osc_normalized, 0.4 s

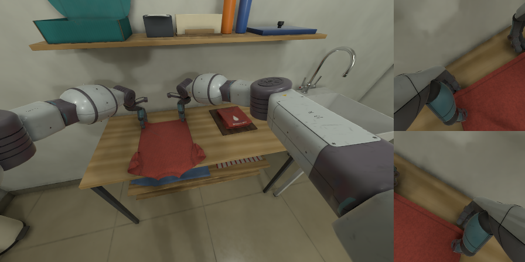R 966 -124 29, -25 8 -96, 96 -6 -26, 44, tips 21 26 153, 30 90 154, 6 90 155. L 964 133 31, -25 -2 -97, -97 7 25, 44, tips 21 -26 153, 30 -91 155, 6 -90 154. Base. Camera 217 -23 593, 71 -20 -68, -27 -96 0

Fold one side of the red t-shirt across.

[0.008, -0.002, 0.011, 0.000, 0.000, 0.000, 0.25, 0.000, 0.000, 0.000, 0.000, 0.000, 0.000, 0.000, 0.000, 0.000, 0.012, 0.000, 0.011, 0.000, 0.000, 0.000, 0.26, 0.000, 0.000, 0.000, 0.000, 0.000, 0.000, 0.000, 0.000, 0.000, 0.000, 0.000, 0.000]
